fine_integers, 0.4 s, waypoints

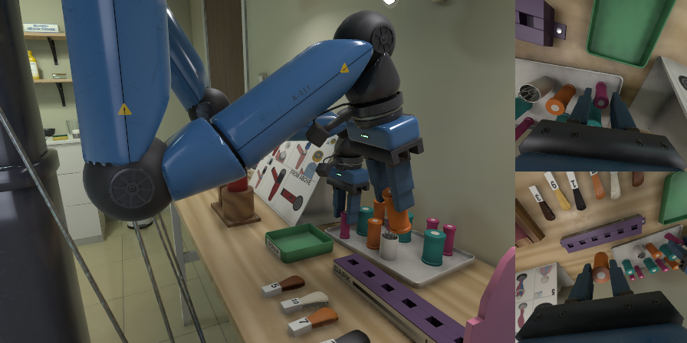R 406 -240 211, 30 -3 -95, 10 99 0, 31. L 523 13 63, 0 0 -100, -7 100 0, 35. Base. Camera 48 -578 377, 37 89 -26, 92 -39 -3
40639,-24018,21088,1441,28348,-157,3094,52309,1268,6285,1099,-31375,21,3531,0,0,0

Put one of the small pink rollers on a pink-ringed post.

40610,-24024,21105,1441,28344,-154,2726,52318,1286,6191,1105,-31404,42,2070,13,-18,-2
